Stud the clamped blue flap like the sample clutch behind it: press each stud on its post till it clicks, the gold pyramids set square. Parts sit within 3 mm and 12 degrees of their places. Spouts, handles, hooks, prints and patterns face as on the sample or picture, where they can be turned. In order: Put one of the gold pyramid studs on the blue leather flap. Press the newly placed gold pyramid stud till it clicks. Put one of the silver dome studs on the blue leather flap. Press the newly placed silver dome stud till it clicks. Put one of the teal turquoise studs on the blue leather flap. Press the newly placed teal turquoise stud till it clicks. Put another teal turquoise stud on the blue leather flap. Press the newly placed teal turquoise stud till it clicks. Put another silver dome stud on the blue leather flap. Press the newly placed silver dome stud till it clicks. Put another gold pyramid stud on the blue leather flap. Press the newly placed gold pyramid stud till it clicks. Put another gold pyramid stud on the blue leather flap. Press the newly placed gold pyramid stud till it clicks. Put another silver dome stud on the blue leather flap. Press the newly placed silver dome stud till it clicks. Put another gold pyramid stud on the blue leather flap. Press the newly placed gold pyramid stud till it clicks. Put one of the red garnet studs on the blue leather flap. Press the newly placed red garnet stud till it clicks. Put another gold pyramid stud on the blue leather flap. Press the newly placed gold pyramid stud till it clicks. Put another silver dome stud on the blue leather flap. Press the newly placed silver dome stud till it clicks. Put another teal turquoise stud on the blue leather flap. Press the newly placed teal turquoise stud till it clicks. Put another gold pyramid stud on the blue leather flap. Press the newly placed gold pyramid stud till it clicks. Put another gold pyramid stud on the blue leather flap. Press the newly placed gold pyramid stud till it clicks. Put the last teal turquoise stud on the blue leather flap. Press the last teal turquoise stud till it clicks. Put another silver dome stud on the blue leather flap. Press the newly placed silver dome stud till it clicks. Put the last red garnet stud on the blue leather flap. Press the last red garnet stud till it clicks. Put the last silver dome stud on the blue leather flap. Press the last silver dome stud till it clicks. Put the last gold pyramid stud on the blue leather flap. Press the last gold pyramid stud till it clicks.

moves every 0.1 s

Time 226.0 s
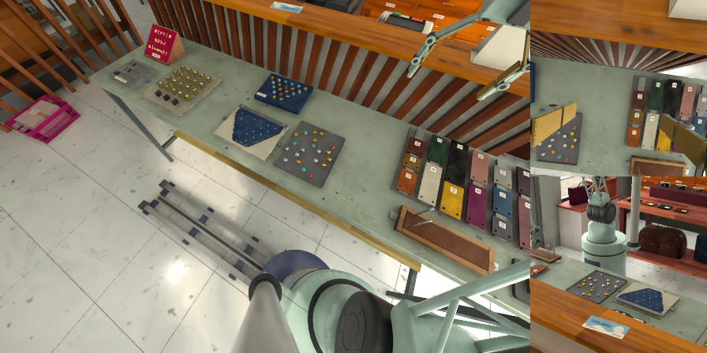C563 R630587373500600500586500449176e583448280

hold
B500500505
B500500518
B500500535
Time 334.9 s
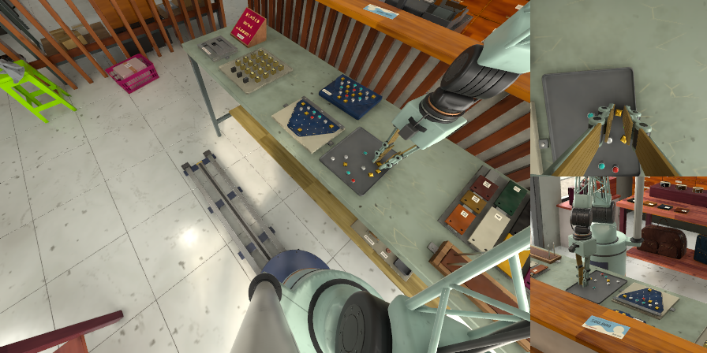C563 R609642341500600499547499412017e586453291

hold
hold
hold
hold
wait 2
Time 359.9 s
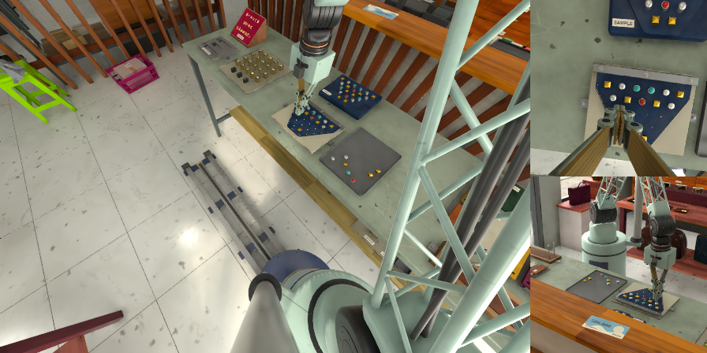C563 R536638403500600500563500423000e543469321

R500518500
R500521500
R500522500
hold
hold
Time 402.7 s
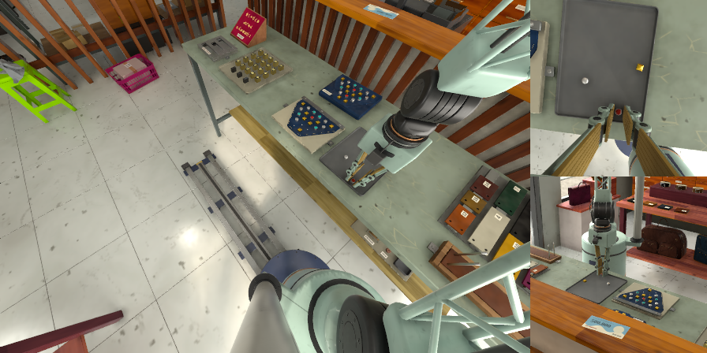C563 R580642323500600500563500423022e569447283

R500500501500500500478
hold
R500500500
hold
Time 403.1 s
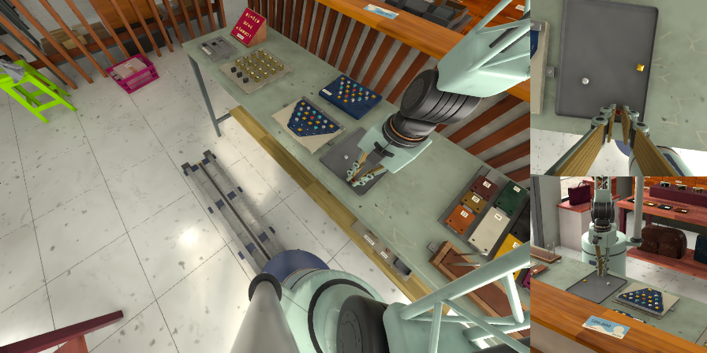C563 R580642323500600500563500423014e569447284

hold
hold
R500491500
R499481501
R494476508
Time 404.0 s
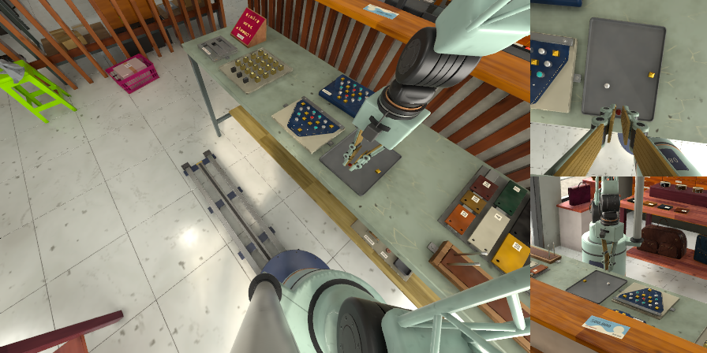C563 R573630335501600499563498423014e562444277

R471498546
R470500547
R470501547
R471501547
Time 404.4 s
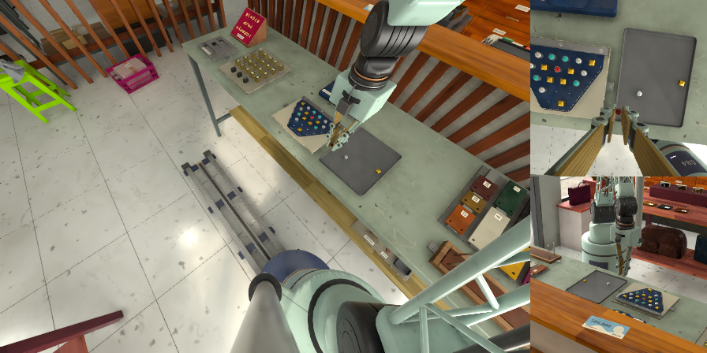C563 R561629352502600498563497423014e555448288

R471502547
R470502547
R471503547
R474505542
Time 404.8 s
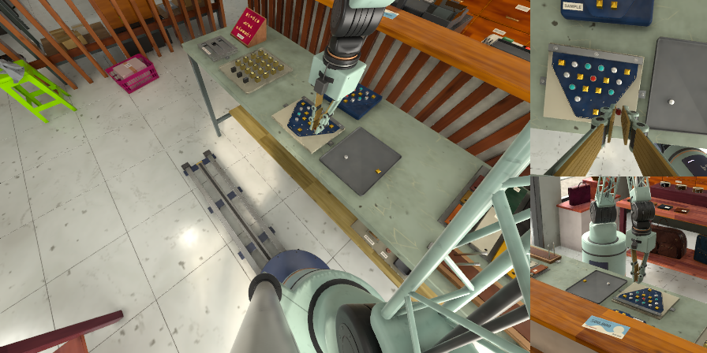C563 R547630375501600498563498423014e549455301

R477507537
R482510529
R488512520
R494512511
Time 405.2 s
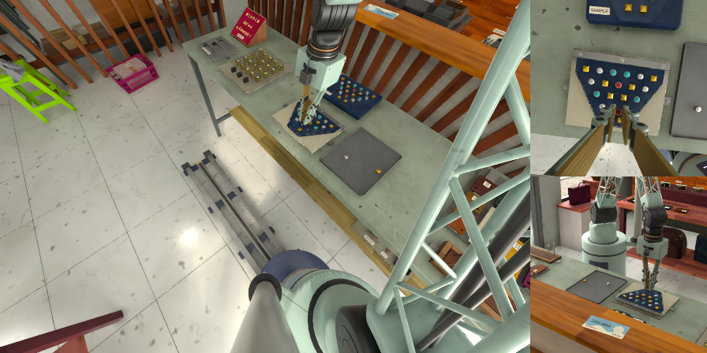C563 R539633387501600498563498423014e545461310

R498510503
R500506499
R500502499
hold
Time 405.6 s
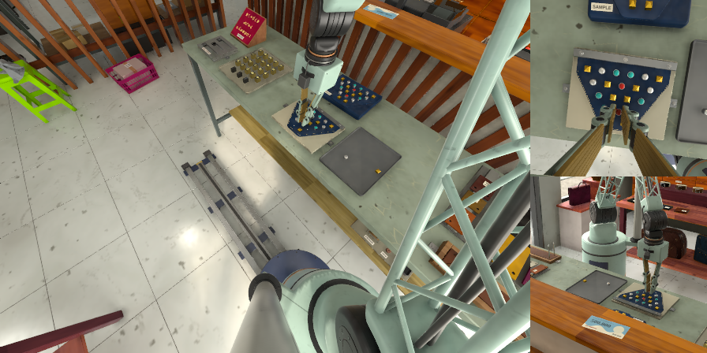C563 R538636388500600500563500423014e545462312

hold
R500503501
R499506501
R499506500
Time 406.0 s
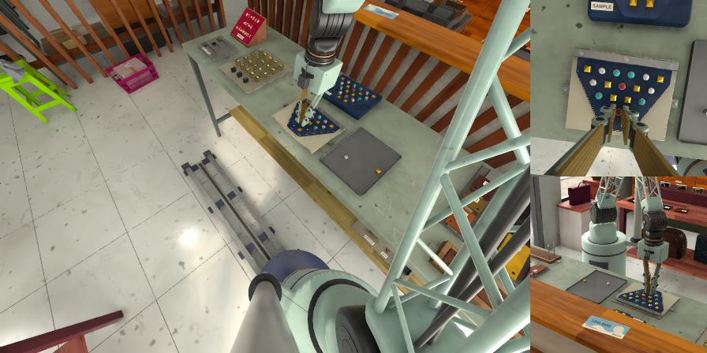C563 R538637388500600500563500423014e544462313

R500505500
R500505500
R500506500
hold
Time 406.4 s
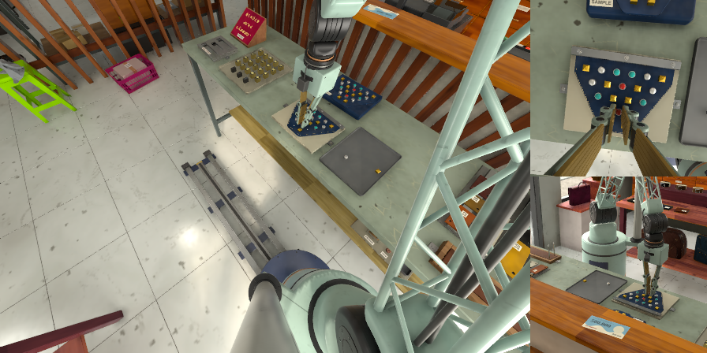C563 R538639388500600500563500423014e544463314

hold
R500503500500500500510
R500503500500500500507
hold
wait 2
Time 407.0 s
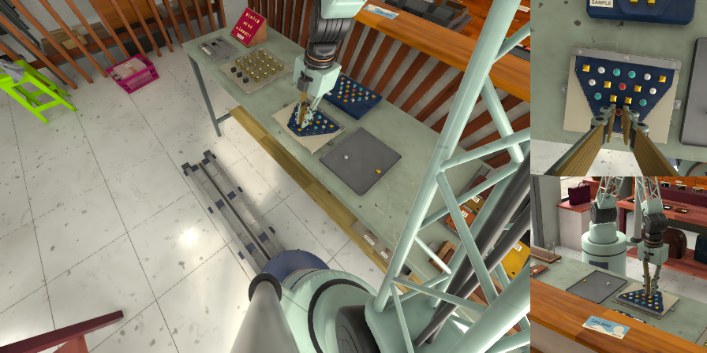C563 R538639388500600500563500423016e544463314

hold
R500499500
R500494500
R500489500
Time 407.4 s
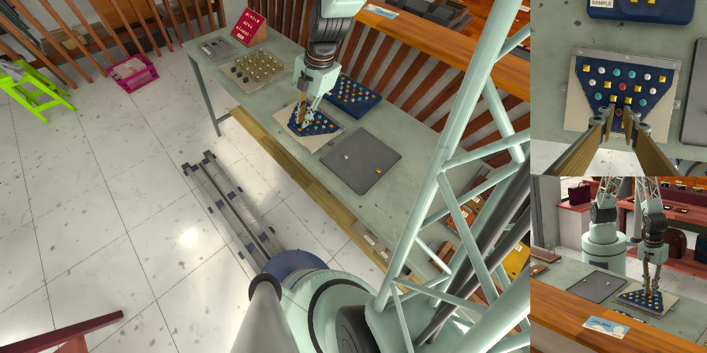C563 R538638388500600500563500423021e544463314

R500491500
R500497500
hold
R500499500500500500479
hold
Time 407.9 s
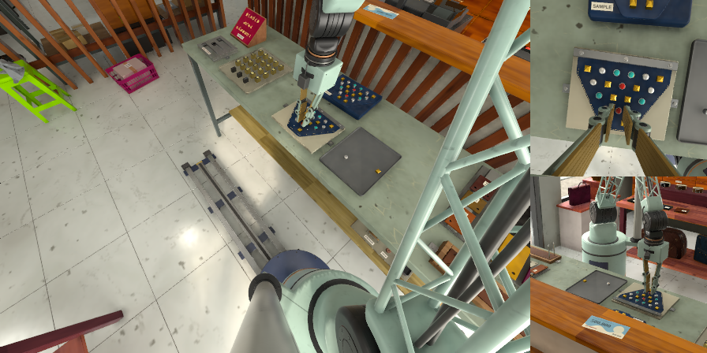C563 R538636388500600500563500423021e545462312

hold
hold
hold
hold
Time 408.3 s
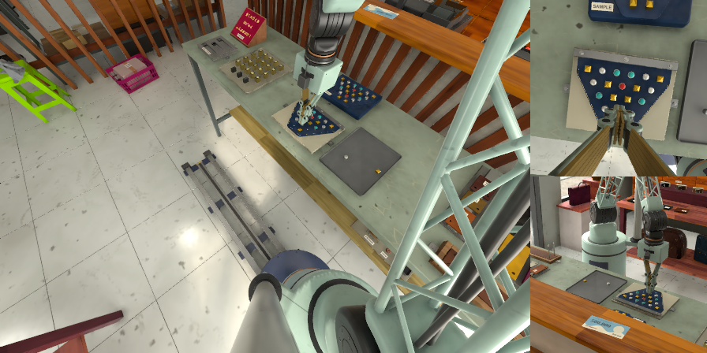C563 R538636388500600500563500423000e545462312

R500502500
R500506500
R500509500
R500511500
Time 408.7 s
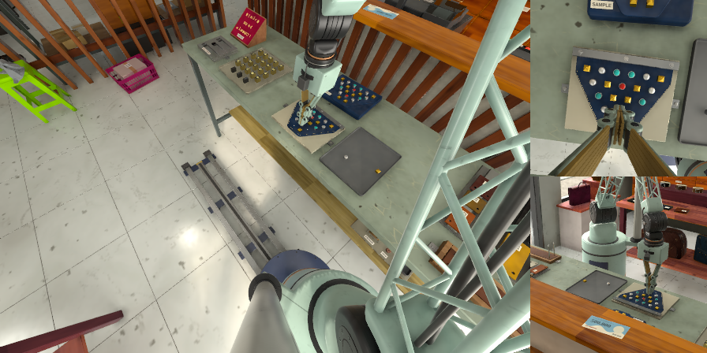C563 R538638388500600500563500423000e544463313

R500515500
R500519500
R500521500
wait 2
R500506500
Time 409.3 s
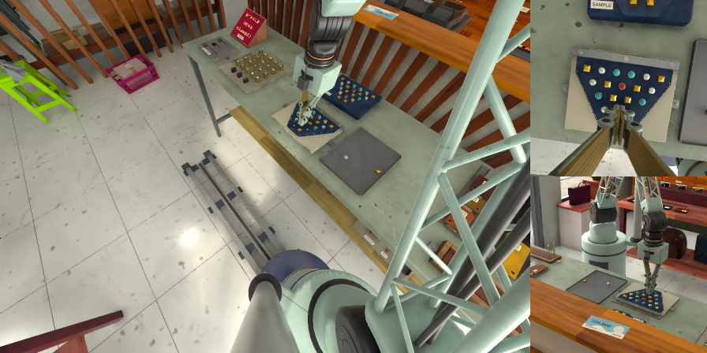C563 R538638389500600500563500423000e544463314

R501492499500500500516
R506484494
R513481487
R521487479
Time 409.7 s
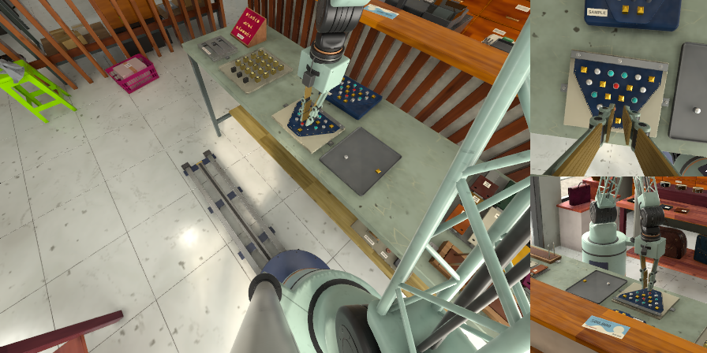C563 R542632384500600501563501423022e546459308

R527491472
R531494468
R533498467
R534500467
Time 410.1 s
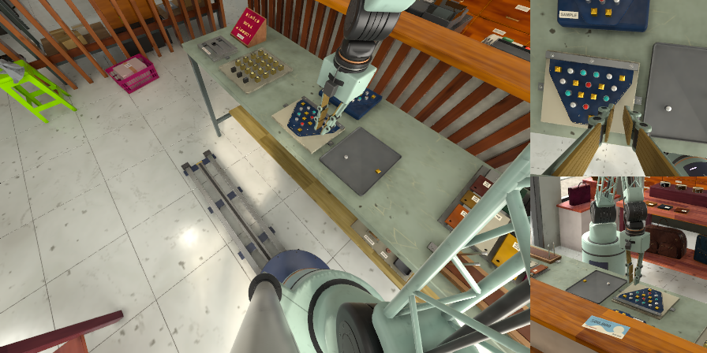C563 R556630371499600502564502423022e554453298

R533500467
R533500466
R533502467
R530505470
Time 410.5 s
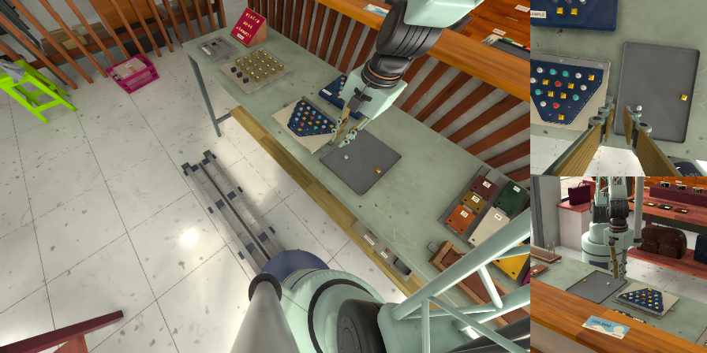C563 R569630358499600502563502423022e561449290

R526508474
R520510480498500498500
R514511485
R507511493
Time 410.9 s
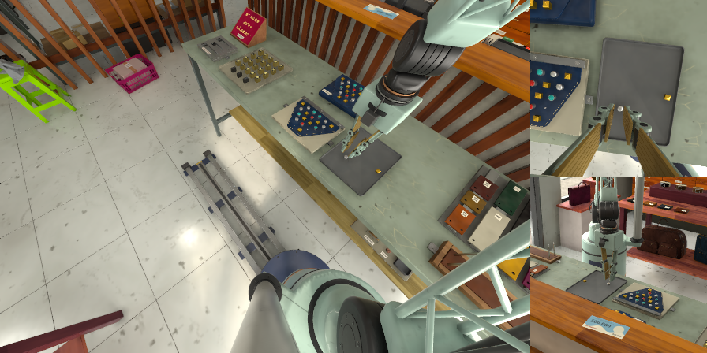C563 R578635349499600501563501423022e567449289

R502509498
R500506500
hold
hold
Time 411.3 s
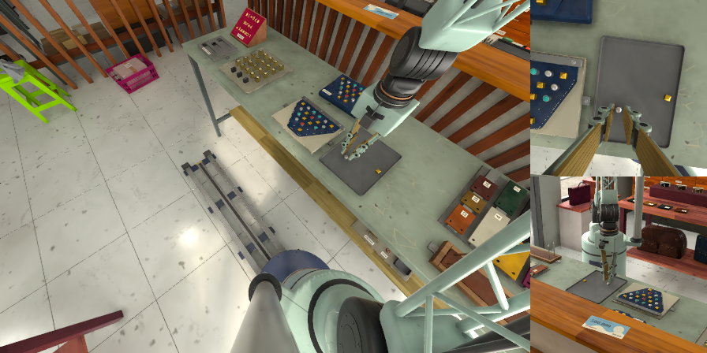C563 R579637348500600500564500423022e567450291

hold
R500506500
R500511500
R500512500
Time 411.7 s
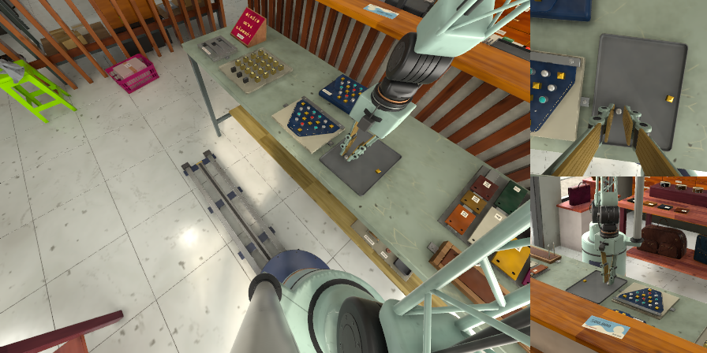C563 R579640348500600500563500423022e567451293

R500508499
R500505500
R500503500
R500502500
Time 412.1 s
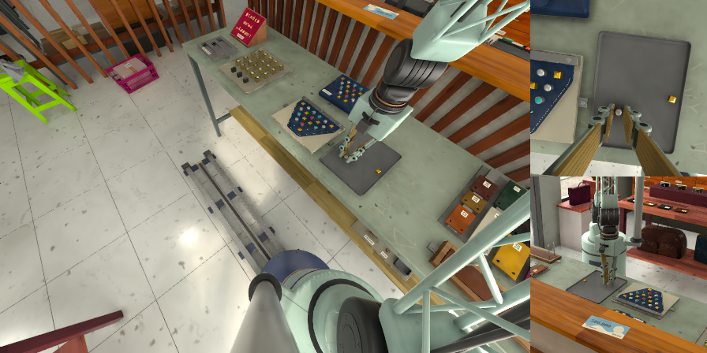C563 R579642348500600500563500423022e568453296

R500501500
hold
R500499500500500500478
R500500500
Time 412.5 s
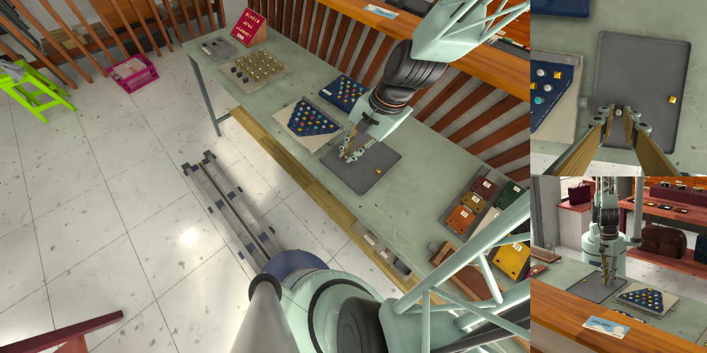C563 R579642348500600500563500423017e568453296

hold
hold
hold
hold
R500491500
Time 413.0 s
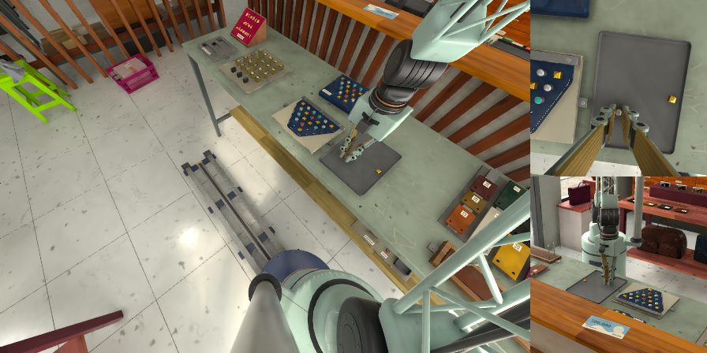C563 R578642348500600500563500423014e568453296

R499481501
R493476506
R486478514
R477483522
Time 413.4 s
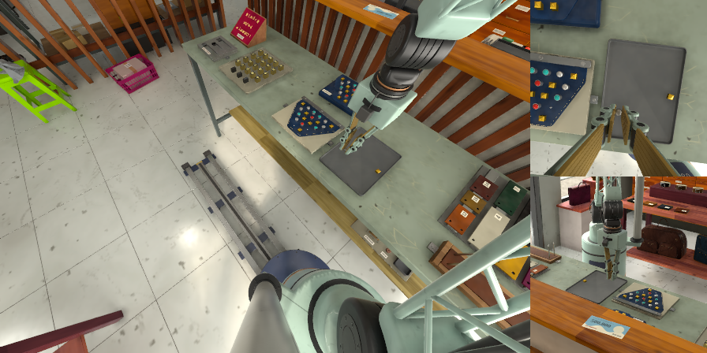C563 R574632352501600500563499423014e564449289

R471488529
R467494533
R466497534
R465501535
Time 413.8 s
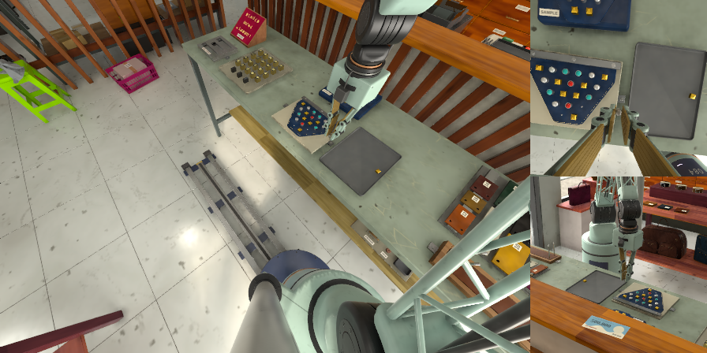C563 R560629366502600499563498423014e556451294

R466503534
R469505531
R473507527
R479509521
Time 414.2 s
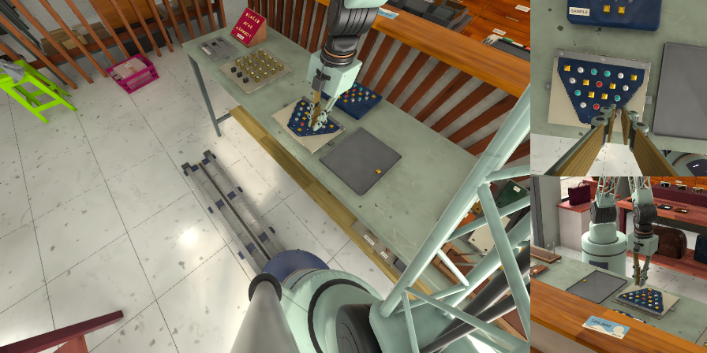C563 R547632379502600499563498423014e549456303

R485511515
R493511508
R498510502
R500506499
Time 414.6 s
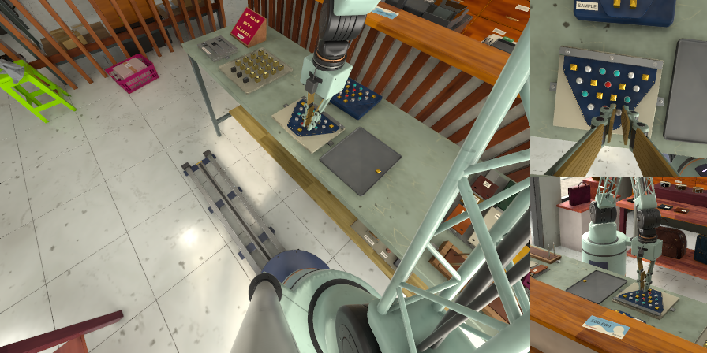C563 R544636382500600500563499423014e547459308

hold
hold
hold
R500502501
R500505501
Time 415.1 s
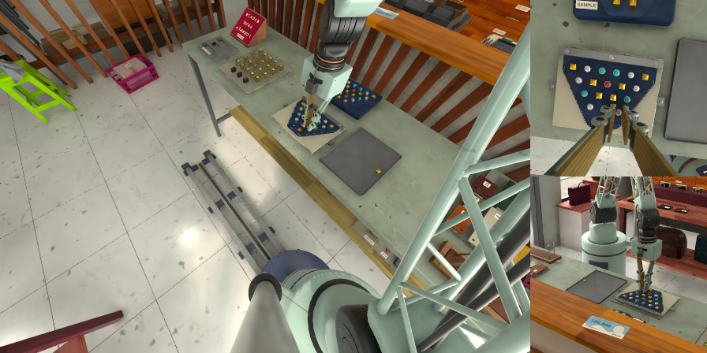C563 R544636382500600500563500423014e548459309

R500506501
R500506500
R500505500
R500505500
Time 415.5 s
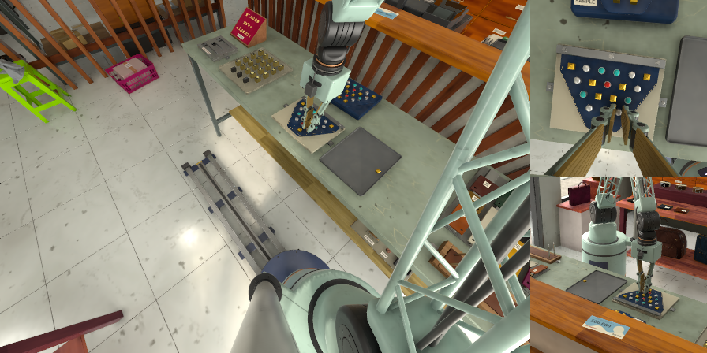C563 R544639382500600500563500423014e547461310

hold
R500502500
hold
hold
R500502500500500500510
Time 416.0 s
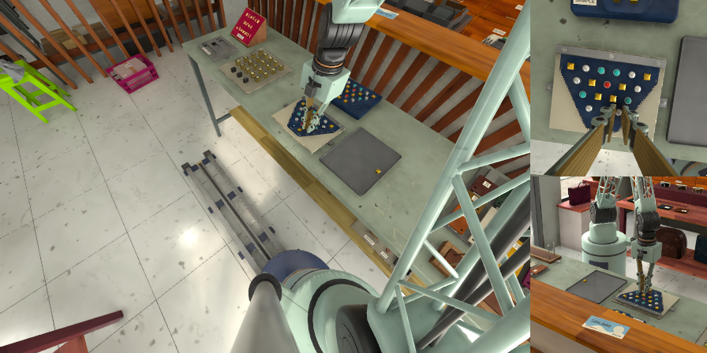C563 R544639382500600500563500423014e547461311

R500502500500500500507
hold
hold
R500496500
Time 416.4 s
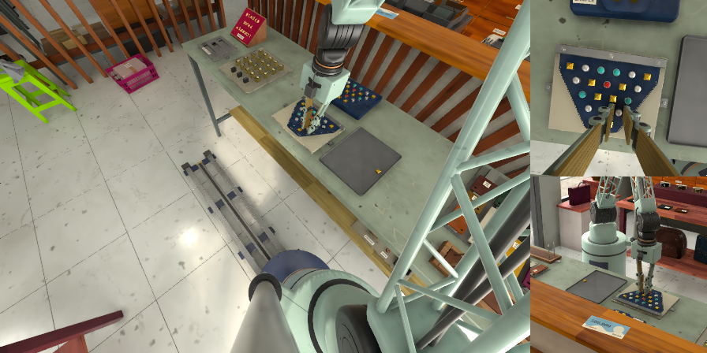C563 R544640382500600500563500423021e547461311

R500491500
R500490500
R500494500
hold
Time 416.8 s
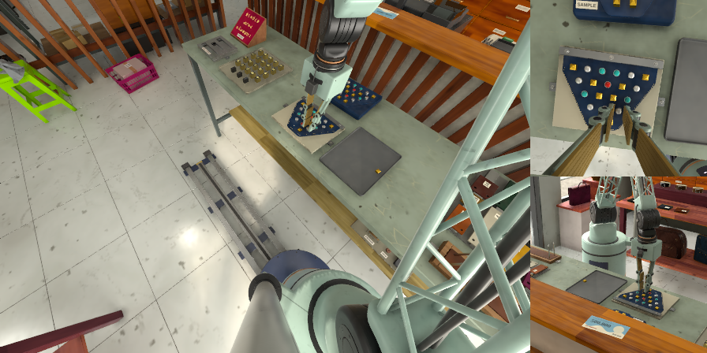C563 R544637382500600500563500423021e547459308

hold
R500500500500500500479
hold
hold
hold
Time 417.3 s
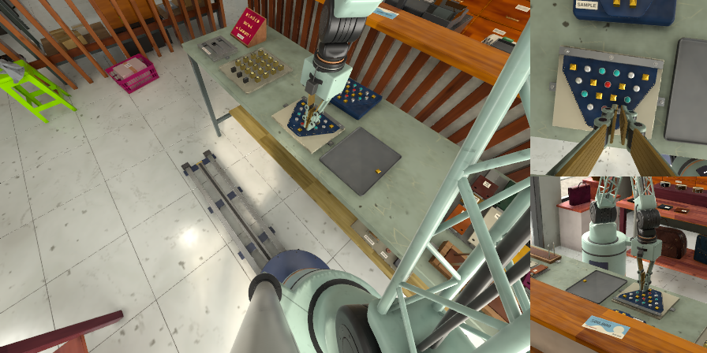C563 R544636382500600500563500423000e548459308

hold
hold
R500501500
R500504500
R500507500
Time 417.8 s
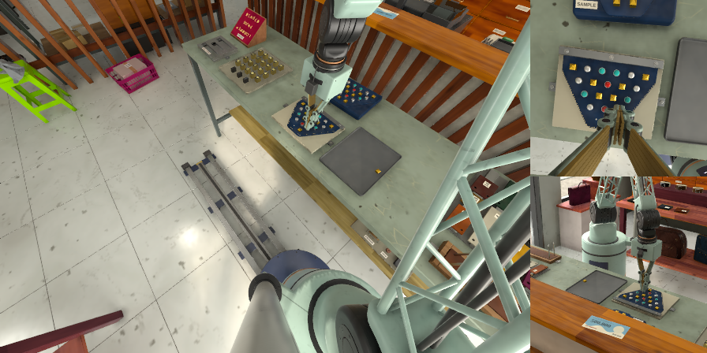C563 R544637382500600500563500423000e547460309

R500510500
R500513500
R500517500
R500520500
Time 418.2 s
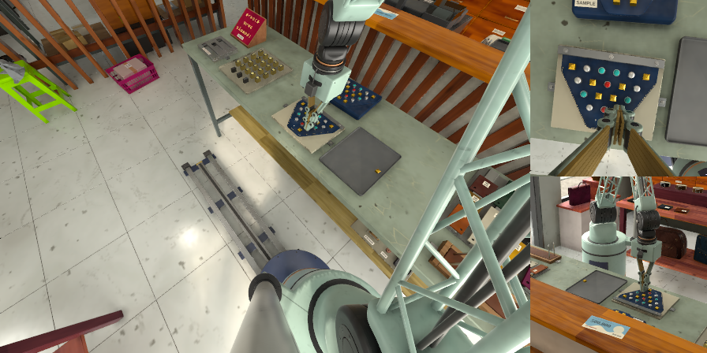C563 R544638382500600501563500423000e547460310

hold
hold
R500505500
R501492500499499500516
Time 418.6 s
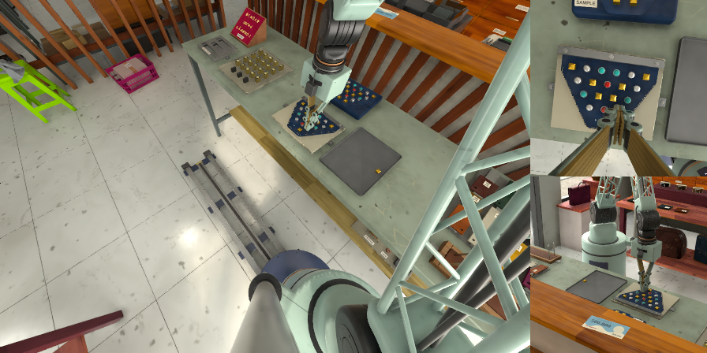C563 R544637381500600500564500423000e548460309

R506484495500494500500
R513481490501489500500
R521486483500485500500
R527492478499482500500
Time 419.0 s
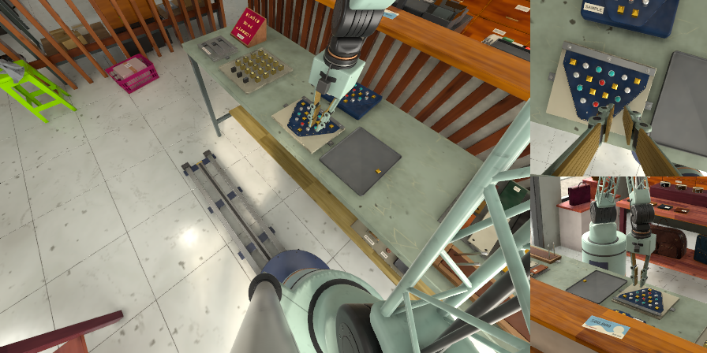C563 R551631376500600500577500436022e551455302

R531495475499481500500
R533497474500481500500
R533499474500481499500
R533500473499481498500
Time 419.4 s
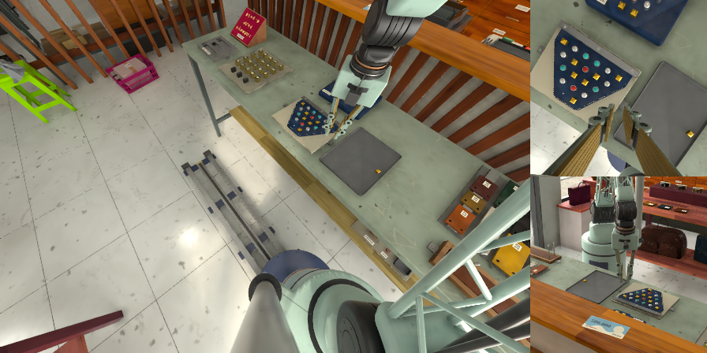C563 R565630365499600501592501461022e558451295

R533500474499481498500
R533500474498481499500
R533500474498481499500
R533500474499481498500
